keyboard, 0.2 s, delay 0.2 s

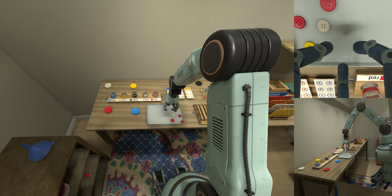R 158 654 426, -1 100 2, -88 -2 47, 35, tips 0 -25 147, 22 13 147, -22 13 146. Base. Camera 734, 0 79 62, 100 0 0

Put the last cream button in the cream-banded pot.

> d7 f16 s4
